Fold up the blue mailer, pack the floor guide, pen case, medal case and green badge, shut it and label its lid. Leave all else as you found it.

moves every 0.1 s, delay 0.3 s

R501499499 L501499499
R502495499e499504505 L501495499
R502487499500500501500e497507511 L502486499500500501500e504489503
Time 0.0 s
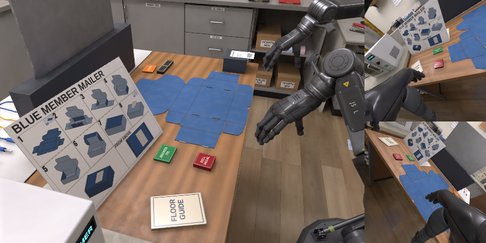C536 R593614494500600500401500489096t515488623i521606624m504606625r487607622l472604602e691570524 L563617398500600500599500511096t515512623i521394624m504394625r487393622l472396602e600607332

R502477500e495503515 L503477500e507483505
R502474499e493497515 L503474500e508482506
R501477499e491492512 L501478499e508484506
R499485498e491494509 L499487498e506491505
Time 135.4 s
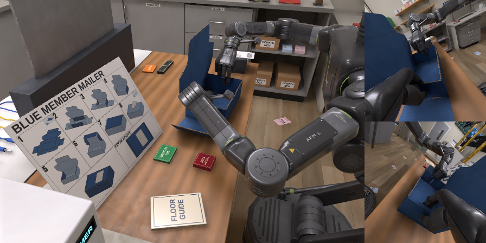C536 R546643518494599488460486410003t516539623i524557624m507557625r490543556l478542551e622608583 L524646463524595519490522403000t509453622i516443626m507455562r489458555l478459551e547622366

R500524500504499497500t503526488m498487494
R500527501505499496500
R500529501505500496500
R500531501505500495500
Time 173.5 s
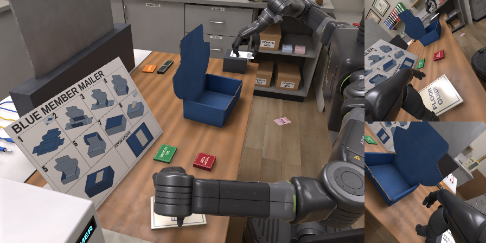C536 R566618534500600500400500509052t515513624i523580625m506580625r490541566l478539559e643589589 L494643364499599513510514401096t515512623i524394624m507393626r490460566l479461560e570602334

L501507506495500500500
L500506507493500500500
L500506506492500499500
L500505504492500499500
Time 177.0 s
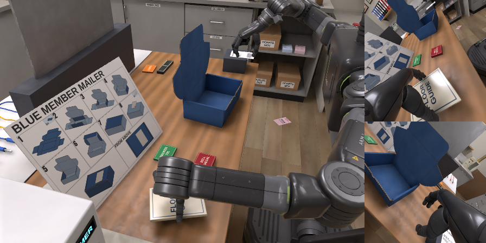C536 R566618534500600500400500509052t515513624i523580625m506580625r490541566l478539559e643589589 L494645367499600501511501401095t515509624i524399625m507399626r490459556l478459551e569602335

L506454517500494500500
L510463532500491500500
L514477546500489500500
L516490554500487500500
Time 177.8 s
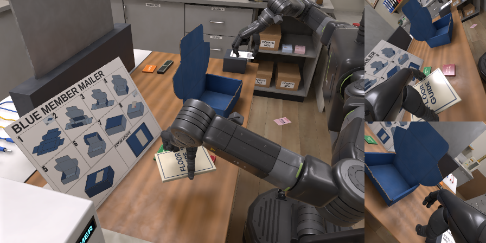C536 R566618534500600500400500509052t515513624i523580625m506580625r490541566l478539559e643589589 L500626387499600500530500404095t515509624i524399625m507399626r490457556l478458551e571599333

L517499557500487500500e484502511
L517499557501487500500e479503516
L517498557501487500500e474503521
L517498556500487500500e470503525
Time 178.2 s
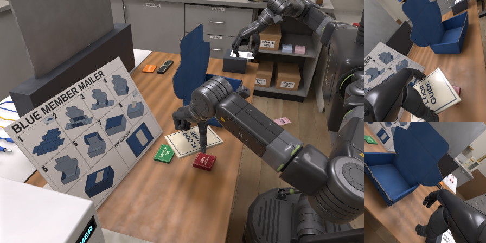C536 R566618534500600500400500509052t515513624i523580625m506580625r490541566l478539559e643590589 L507626409500600500546500411095t515509624i524399625m507399626r490457556l478458551e570598334

L517499557500487500500e467502531
L517499557501487500500
L516498555501487500500
L517499556500487500500
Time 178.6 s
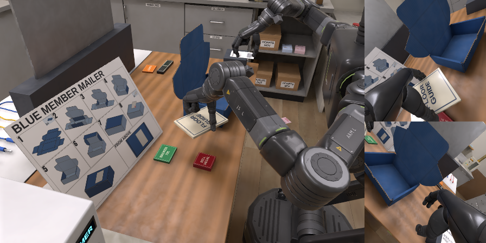C536 R566618534500600500400500509052t515513624i523580625m506580625r490541566l478539559e643590589 L514626432500600500561500421095t515509624i524399625m507399626r490457556l478458551e560600342

L517498556500487500500
L517499556500487500500e470494560
L517499555500487500500t501485503i500510502m499509500
L516499553500488500500
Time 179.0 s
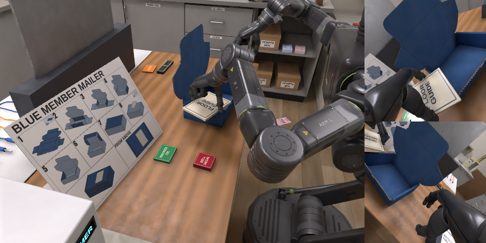C536 R566618534500600500400500509052t515513624i523580625m506580625r490541566l478539559e643589589 L520626454500600500574500433095t515509624i524399625m507399626r490457556l478458551e546600359

L516500550500489500500
L514502543500490500500
L511503534500492500500
L508504525501494500500
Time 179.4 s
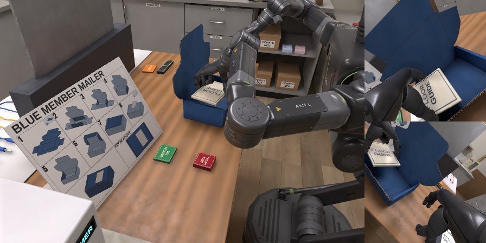C536 R566618534500600500400500509052t515513624i523580625m506580625r490541566l478539559e643590589 L527626477500600500585500447095t515510624i524400625m506400625r490457556l478458551e536598384

L506505517501496500500e500498522
L504503508
L502500502500499501500
hold
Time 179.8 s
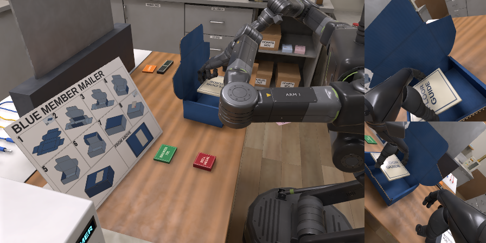C536 R566618535500600500400500509052t515513624i523580625m506580625r490541566l478539559e643589589 L531628490501600500590499456095t515510624i524400625m506400625r490457556l478458551e534598403

L501499499500500500500
Lt499484503i500508502m500507501
L500506499
L499518499
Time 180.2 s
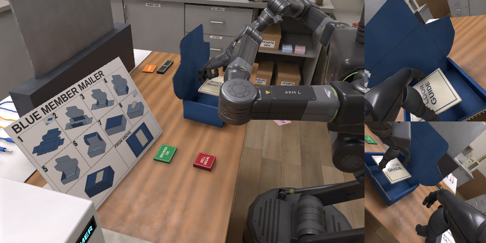C536 R566618534500600500400500509052t515513624i523580625m506580625r490541566l478539559e643590589 L531629492500600500591500458095t515510624i524400625m506400625r490457556l478458551e534597406

L499530498
L500535499
L500534499
L500529499
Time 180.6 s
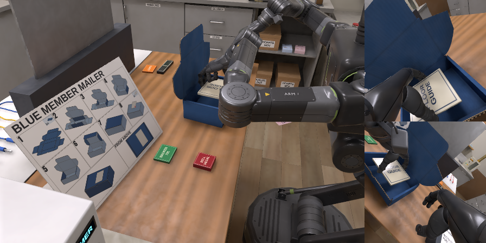C536 R566618535500600500400500509052t515513624i523580625m506580625r490541566l478539559e643590589 L531634492501600500591499458095t514510624i524400626m506399626r490457556l478458551e534599405

L500523499
L501518499e501507499
L501513499
L500509499
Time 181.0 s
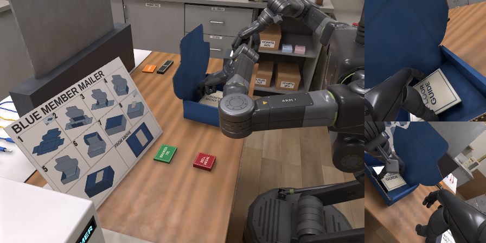C536 R566618534500600500400500509052t515513624i523580625m506580625r490541566l478539559e643590589 L531647492501600500591499458095t514510624i524400626m506399626r490457556l478458551e535607404

L500506499t501484503i499509501m500508500
hold
hold
hold
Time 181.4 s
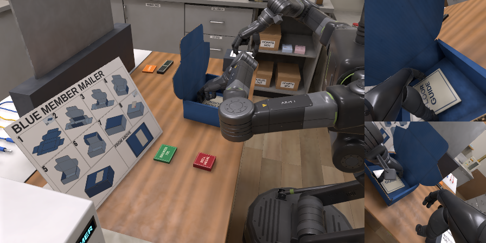C536 R566618534500600500400500509052t515513624i523580625m506580625r490541566l478539559e643590589 L531653492500600500591500458095t514510624i524400626m506400626r490457556l478458551e535610404

R502494495500490500500 Lt501488502i499506501m500505500
R504488491500479500500 L501500499t500496501i500502500m500502500
R506484489500473500500 L501498499t500501500i500499500m500499500
R506485489500473500500 L501497499t500501500i500499500m500498500
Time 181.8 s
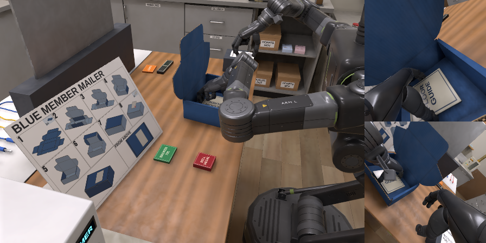C536 R567618534500600500400500508052t515513624i523580625m506580625r490541566l478539559e643590589 L531653492500600500591500458095t514510623i524400625m506400625r490457556l478458551e535610404

R506486489500474500500e504498501 L500493499t500501500i500499501m500498501
R505487490500477500500e501496500 L501489499t500501499i500498500m500497500
R504491493500485500500 L501481499t500502499i500496499m500496500
L502473498t500501500r500501502l500501501
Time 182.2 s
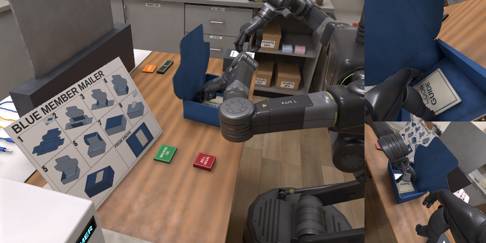C536 R568613531500600500404500472052t515513624i523580625m506580625r490541566l478539559e645590589 L531653492500600500591500458096t514513623i524399625m506398625r490457556l478458551e535610404

L501465498r500502506l501502505
L502459498t501499501r500502505l500502504
L501458495r500503505l501502506
L500459489500501500500r500502503e498476492
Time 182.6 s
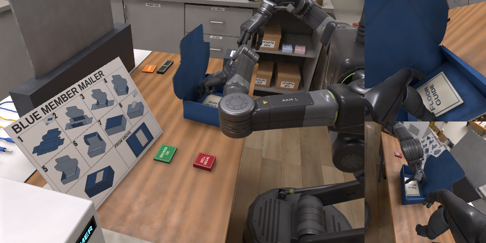C536 R570610529500600500410500456052t515513624i523580625m506580625r490541566l478539559e645589589 L531644492501600500591499458096t514514622i524397625m506394625r490458557l478459551e535607404

L497464471500504500500r500501503l501500504
L494468454500506500500t500499500l500500502
L493475442500507500500r500499502
L493479439500507499500
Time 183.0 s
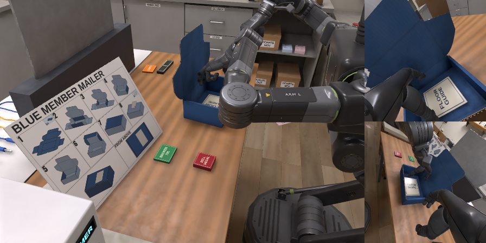C536 R570610529500600500410500456052t515513624i523580625m506580625r490541566l478539559e645589589 L531628489500600500590500457096t515513623i524397625m506394625r490461563l479461558e534599404

L493482439500507499500
L493482441500507500500e523496439
L494483444499506500500r500500501
L494483448499506500500
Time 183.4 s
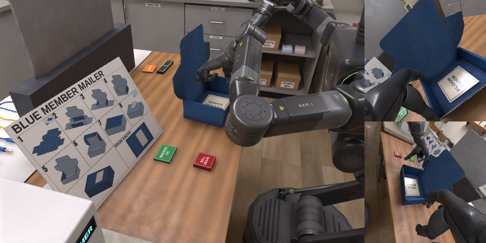C536 R569610528500600500410500456052t515513624i523580625m506580625r490541566l478539559e645589589 L528619467500600500585500448096t515512623i524396625m506394625r490460565l478461559e536595382

L495487457500505499500
L496489466500504499500
L497492474500503500500
L498493480500502500500
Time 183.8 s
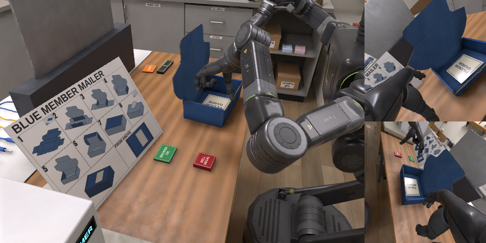C536 R570610528500600500410500456052t515513624i523580625m506580625r490541566l478539559e645589589 L525612445500600500581500441096t515512623i524396625m506394625r490460566l478461559e546594359

L499496489
L500498496
hold
hold
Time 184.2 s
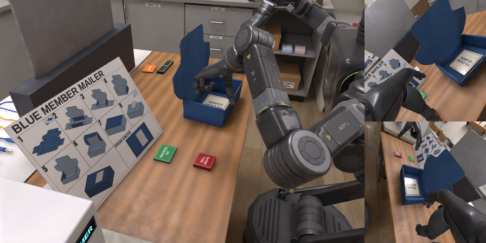C536 R569610528500600500410500456052t515513624i523580625m506580625r490541566l478539559e645589589 L523609435500600500578500438096t515512623i524396625m506394625r490460566l478461559e553594349

hold
hold
L501499499
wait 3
B504501501
B516505505
B530510510
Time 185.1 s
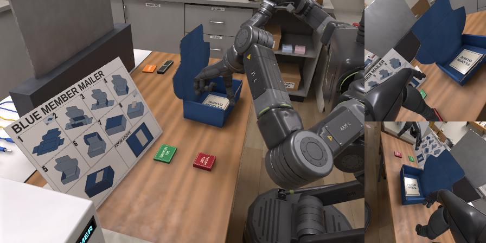C536 R569610528500600500410500456052t515513624i523580625m506580625r490541566l478539559e645589589 L523609435501600500578499438096t515512623i524396625m506394625r490460566l478461559e553594349

B540514513
L492504499 B540514513
B532511510
R505497499500500501500 B517505506
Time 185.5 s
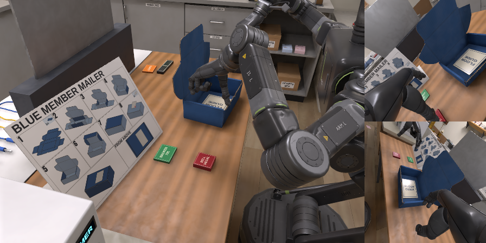C536 R561610527499600500411499454052t515513624i523580625m506580625r490541566l478539559e637589589 L517609433500600500579500439096t515512623i524396625m506394625r490460566l478461559e549594347

hold
hold
hold
hold
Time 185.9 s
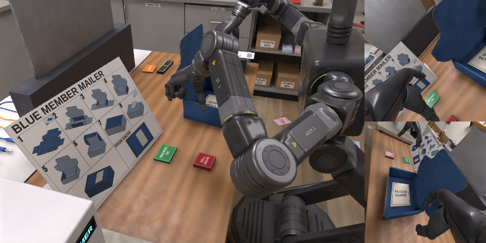C536 R544611524501600500412501452052t515513624i523580625m506580625r490541566l478539559e619589589 L502610429502600500581499441096t515512623i524396625m506394625r490460566l478461559e538594344

hold
hold
hold
hold
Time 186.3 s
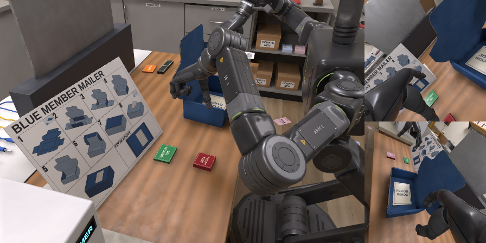C536 R547610525500600500412500452052t515513624i523580625m506580625r490541566l478539559e620589589 L505609429501600500581500441096t515512623i524396625m506394625r490460566l478461559e539594345

hold
hold
R503499516500504500500t500498500i500502500m500502500
R507499534500508500500
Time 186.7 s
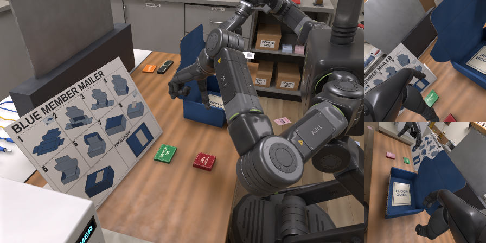C536 R547610525500600500412500452052t515513624i523580625m506580625r490541566l478539559e620589589 L505609429501600500581499441096t515512623i524396625m506394625r490460566l478461559e538594345

R510500551500512500500
R508501558500514500500
R493506557500516500500
R476512550500517500500
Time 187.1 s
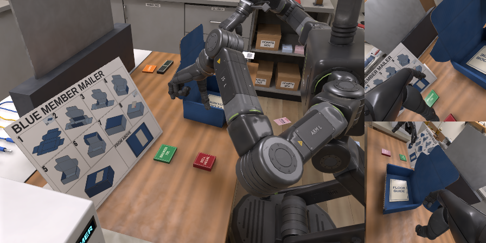C536 R548610533500600500409500458055t515512624i523582625m506582625r490541566l478539559e625590589 L504610429501600500581499441096t515512623i524396625m506394625r490460566l478461559e538594345

R458518538501516500500
R447520528501515500500
R442521521501514500500e458500499
R442521520501514500500
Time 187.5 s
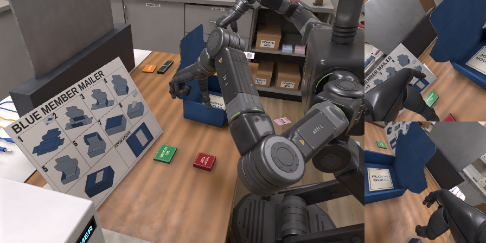C536 R544614555500600499402500480055t515512624i523582625m506582625r490541566l478539559e636592589 L505609430501600500581500441096t515512623i524396625m506394625r490460566l478461559e538594345

R443520520501514501500
R443521519500514501500
R443521519501514501500
R443521519501514501500
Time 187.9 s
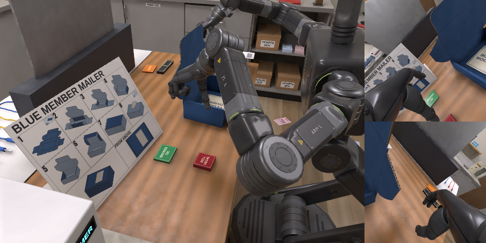C536 R522622565501600500400501499055t515512624i523582625m506582625r490541566l478539559e620593589 L504610430501600500581499441096t515512623i524396625m506394625r490460566l478461559e538594345

R446520518501513501500e453503482
R449518517501512501500e455502479
R458513514501511501500e460502479
R467510510501509501500e468503481
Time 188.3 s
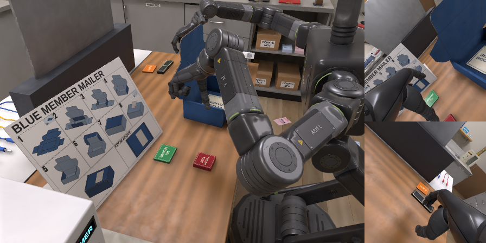C536 R499631574501600499402501518055t515512624i523582625m506582625r490541566l478539559e602595585 L504610430501600500581499441096t515512623i524396625m506394625r490460566l478461559e538594345

R475508507501506501500e475502484
R481506505501504501500
R489502502
R496500500500501501500
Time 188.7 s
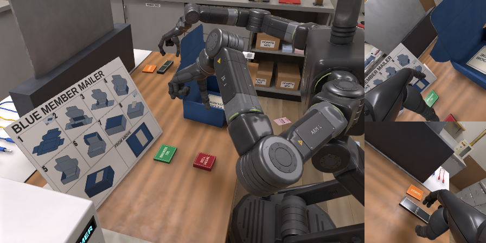C536 R484637581501600500405501532055t515512624i523582625m506582625r490541566l478539559e586596577 L504610429501600500581499441096t515512623i524396625m506394625r490460566l478461559e538594345

hold
hold
hold
R501512500500501500500
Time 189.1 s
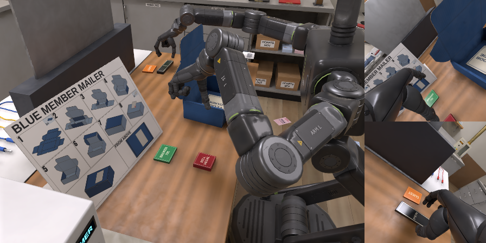C536 R479639582500600500406500534055t515512624i523582625m506582625r490541566l478539559e581597574 L504610429501600500581499441096t515512623i524396625m506394625r490460566l478461559e538594345

R501524500
R501531500
R501526500
R501520499
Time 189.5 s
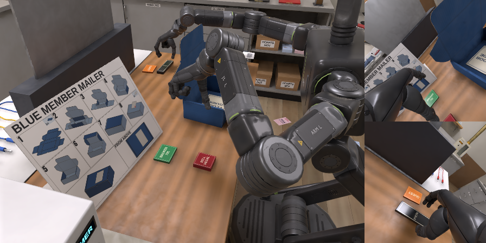C536 R479642582500600500406500535055t515512624i523582625m506582625r490541566l478539559e581597574 L505610429501600500581499441096t515512623i524396625m506394625r490460566l478461559e538594345

R501514499
R501506500
R501502500
hold
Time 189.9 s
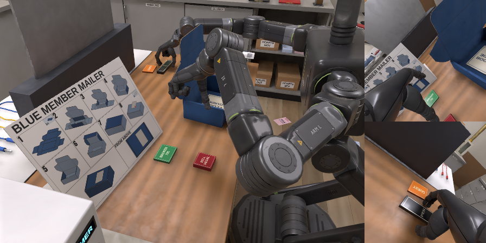C536 R479652582500600500406500535055t515512624i523582625m506582625r490541566l478539559e581602573 L504610429501600500581499441096t515512623i524396625m506394625r490460566l478461559e538594345

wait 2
Rt500506500i500495500m500495500
hold
Ri500495500
Rt500504500i500496500m500496500
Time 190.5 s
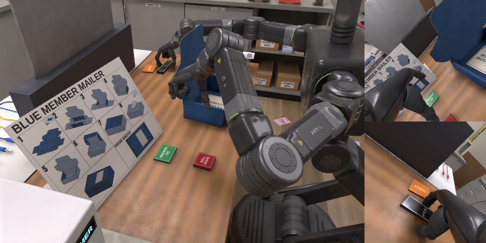C536 R479653582500600500406500535055t515512624i523582625m506582625r490541566l478539559e581603573 L504610429501600500581499441096t515512623i524396625m506394625r490460566l478461559e538594345

Rt500504500i500496500m500496500
Ri500496500m500496500
Rt500504500i500496500m500496500
Rt500504500i500496500m500496500
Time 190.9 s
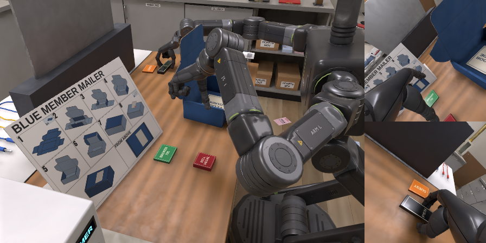C536 R479653582500600500406500535043t515518624i523576625m506576625r490541566l478539559e581603573 L504610429501600500581499441096t515512623i524396625m506394625r490460566l478461559e538594345

Rt500504500i500496500m500496500
Rt500499500i500496500m500496500
R501498500t500504499i500499500m500499500
R501496500t500509498i500498499m500498499r500500497l501500498
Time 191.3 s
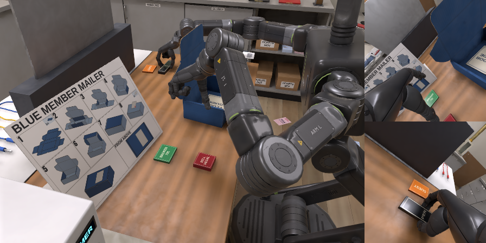C536 R479653582500600500406500535034t515522624i523571625m506571625r490541566l478539559e581603573 L504610429501600500581499441096t515512623i524396625m506394625r490460566l478461559e538594345

R501492500t501515497i500497499m500497498
R501488500t501513497i500495499m500495498r500500497l501500497
R501484499t501512498i499494499m500493498r500500497
R501480499t501511498i499493499l500500498
R501481499r500500497l500500498
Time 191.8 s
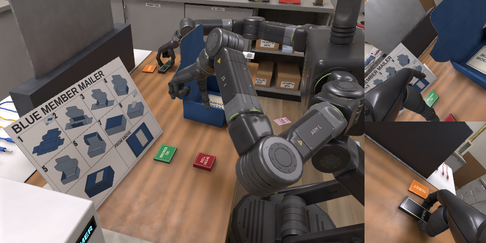C536 R479652582500600500406500535032t515524624i524571625m506571625r490541564l479539558e581603573 L504610429501600500581499441096t515512623i524396625m506394625r490460566l478461559e538594345

Rr500500497l500501498
hold
Ri500495499m499495499r500501497l500501498
hold
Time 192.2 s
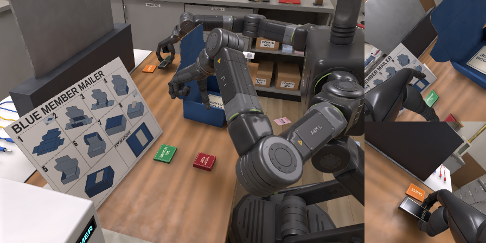C536 R479646582500600500406500535032t515524624i523570625m507570625r490540561l479539555e581600574 L504610429501600500581499441096t515512623i524396625m506394625r490460566l478461559e538594345

R501496500 L501497500
R501487500m500494498r499501499l500501499e500491500 L501486500
R501476500 L501474500
R501470499 L501469500
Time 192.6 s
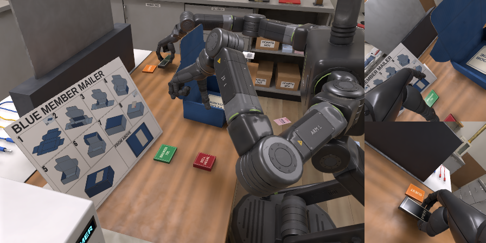C536 R479645582500600500406500535032t515524624i524570625m506570625r491541558l479541552e581600574 L504610429501600500581499441096t515512623i524396625m506394625r490460566l478461559e538594345

R501471499r500501499 L502472499
R501475499 L501477499
R501479500 L501482500
R501487500 L501489500
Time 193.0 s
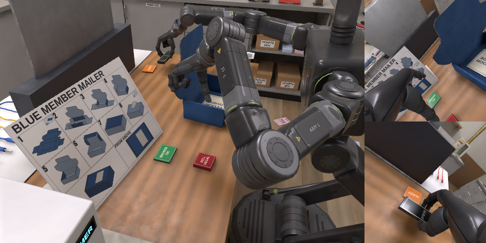C536 R479638582500600500406500535032t515524624i524570625m506570625r490542557l478542552e581596574 L504602430501600500581500441096t515512623i524396625m506394625r490460566l478461559e536591347

hold
hold
hold
B497500495
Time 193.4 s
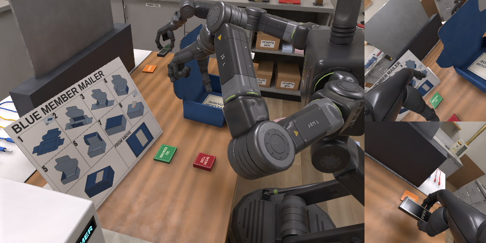C536 R479630582500600500406500535032t515524624i524570625m506570625r490543556l478542551e580593573 L504595429501600500581499441096t515512623i524396625m506394625r490460566l478461559e535588349

B486501482
B472502463
B459504447
B453504439
B453504440
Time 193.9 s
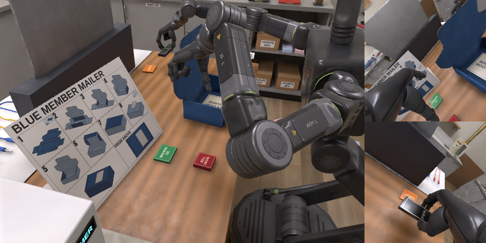C536 R482631584501600500407501537032t515524624i524570625m506570625r490543556l478542551e584593573 L505595431501600500580499440096t515512623i524396625m506394625r490460566l478461559e535588350

B461503449
B473503464
B488501483
hold
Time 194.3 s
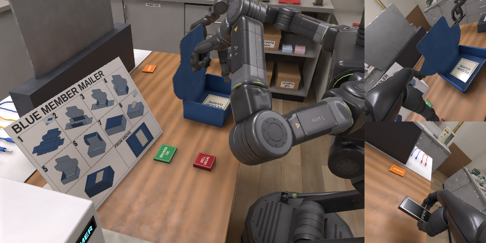C536 R525629598500600500414500551032t515524624i524570625m506570625r490543556l478542551e622593572 L522594443500600500569500428096t515512623i524396625m506394625r490460566l478461559e536588359

hold
hold
hold
hold
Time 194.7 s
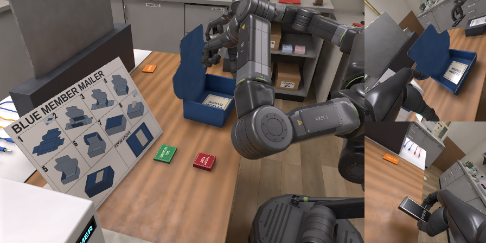C536 R540630601500600500418500557032t515524624i524570625m506570625r490543556l478542551e635593568 L527594447501600500564500423096t515512623i524396625m506394625r490460566l478461559e537588363

hold
Rt502512497i499494498l500500499
hold
hold
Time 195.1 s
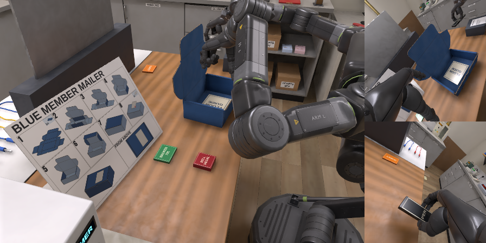C536 R539630601500600500418500557032t515524624i524570625m506570625r490543556l478542551e635593569 L527594448501600500564499423096t515512623i524396625m506394625r490460566l478461559e537588362

hold
R504491492
R508485482500499500500
R513486467
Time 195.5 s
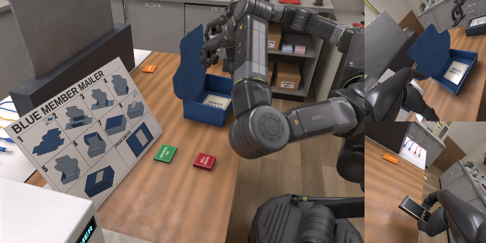C536 R539630601500600500418500557032t516524624i524570625m506570625r490543556l478542551e635593569 L527595448501600500564499423096t515512623i524396625m506394625r490460566l478461559e537588362

R517492455500498500500
R520497447500497500500
R521498444
R521499444500498500500e515497504
